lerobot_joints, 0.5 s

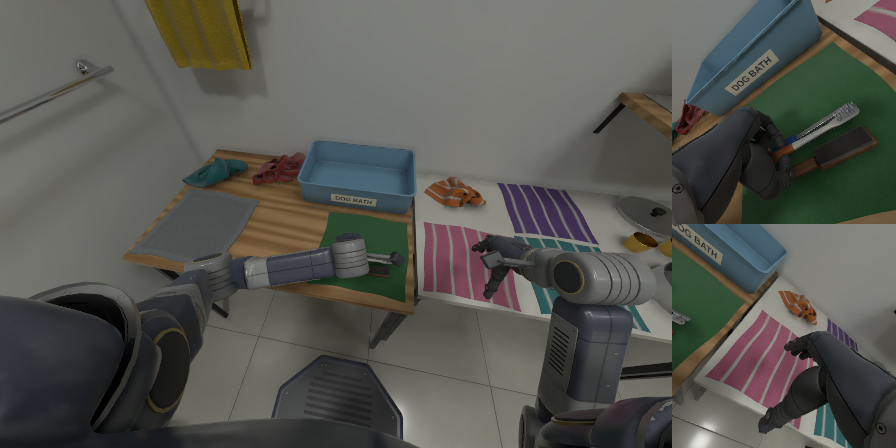R joints 74 29 -58 129 30 -102 9, 400 -282 143, 0 0 -100, 100 -2 0, 96, tips 15 -12 123, 21 106 124, 4 106 125, -13 107 122, -28 104 102. L joints 23 44 -89 103 8 -91 76, 442 18 23, 0 0 -100, -100 -9 0, 2, tips 18 -34 106, 19 -58 108, 6 -45 65, -10 -42 57, -22 -41 52. Torso joints 504. Base. Head 10 52. Camera 107 12 618, 61 11 -79, 17 -98 0
{"right_j1.pos": 73.5, "right_j2.pos": 28.6, "right_j3.pos": -58.4, "right_j4.pos": 128.9, "right_j5.pos": 30.0, "right_j6.pos": -101.6, "right_j7.pos": 8.7, "right_grip.pos": 100, "right_thumb_x.pos": 14.9, "right_thumb_y.pos": -12.0, "right_thumb_z.pos": 123.1, "right_index_x.pos": 21.1, "right_index_y.pos": 105.7, "right_index_z.pos": 124.2, "right_middle_x.pos": 3.9, "right_middle_y.pos": 106.3, "right_middle_z.pos": 125.3, "right_ring_x.pos": -12.5, "right_ring_y.pos": 106.7, "right_ring_z.pos": 121.6, "right_little_x.pos": -28.2, "right_little_y.pos": 104.4, "right_little_z.pos": 102.2, "left_j1.pos": 23.4, "left_j2.pos": 43.9, "left_j3.pos": -89.5, "left_j4.pos": 102.5, "left_j5.pos": 8.2, "left_j6.pos": -91.4, "left_j7.pos": 76.3, "left_grip.pos": 2, "left_thumb_x.pos": 17.6, "left_thumb_y.pos": -34.3, "left_thumb_z.pos": 106.2, "left_index_x.pos": 18.7, "left_index_y.pos": -57.8, "left_index_z.pos": 107.9, "left_middle_x.pos": 6.4, "left_middle_y.pos": -45.0, "left_middle_z.pos": 64.7, "left_ring_x.pos": -9.9, "left_ring_y.pos": -41.6, "left_ring_z.pos": 57.4, "left_little_x.pos": -21.7, "left_little_y.pos": -41.3, "left_little_z.pos": 51.9, "t1.pos": 503.7, "forward.pos": 0.0, "left.pos": 0.0, "turn_left.pos": 0.0, "pan.pos": 10.1, "tilt.pos": 51.9}

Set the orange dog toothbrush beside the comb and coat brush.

{"right_j1.pos": 73.5, "right_j2.pos": 28.6, "right_j3.pos": -58.4, "right_j4.pos": 128.9, "right_j5.pos": 30.0, "right_j6.pos": -101.6, "right_j7.pos": 8.7, "right_grip.pos": 100, "right_thumb_x.pos": 14.9, "right_thumb_y.pos": -12.0, "right_thumb_z.pos": 123.1, "right_index_x.pos": 21.1, "right_index_y.pos": 105.6, "right_index_z.pos": 124.3, "right_middle_x.pos": 3.9, "right_middle_y.pos": 106.3, "right_middle_z.pos": 125.3, "right_ring_x.pos": -12.6, "right_ring_y.pos": 106.7, "right_ring_z.pos": 121.6, "right_little_x.pos": -28.2, "right_little_y.pos": 104.3, "right_little_z.pos": 102.2, "left_j1.pos": 24.2, "left_j2.pos": 42.7, "left_j3.pos": -90.7, "left_j4.pos": 101.2, "left_j5.pos": 6.9, "left_j6.pos": -89.4, "left_j7.pos": 76.6, "left_grip.pos": 0, "left_thumb_x.pos": 18.1, "left_thumb_y.pos": -38.0, "left_thumb_z.pos": 105.0, "left_index_x.pos": 19.3, "left_index_y.pos": -53.8, "left_index_z.pos": 105.8, "left_middle_x.pos": 6.4, "left_middle_y.pos": -44.5, "left_middle_z.pos": 65.1, "left_ring_x.pos": -10.2, "left_ring_y.pos": -41.5, "left_ring_z.pos": 57.7, "left_little_x.pos": -21.3, "left_little_y.pos": -41.3, "left_little_z.pos": 51.7, "t1.pos": 503.7, "forward.pos": 0.1, "left.pos": 0.1, "turn_left.pos": 0.0, "pan.pos": 10.2, "tilt.pos": 51.8}
